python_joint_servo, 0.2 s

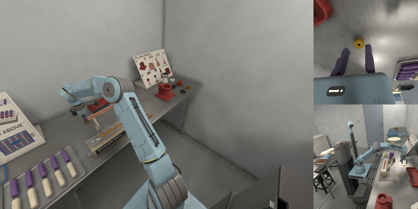R joints 15 47 40 74 -54 82 -85, 665 56 43, 0 -1 -100, -100 5 0, 40. Torso joints 401. Base. Camera -2 121 551, 53 -58 -62, -74 -68 0
arm.servo_j([0.269, 0.819, 0.690, 1.291, -0.938, 1.435, -1.482])
arm.gripper.move(0.040)
torso.move(0.401)
base.move(0.000, 0.000, 0.000)

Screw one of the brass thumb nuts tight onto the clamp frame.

arm.servo_j([0.268, 0.842, 0.683, 1.314, -0.936, 1.383, -1.449])
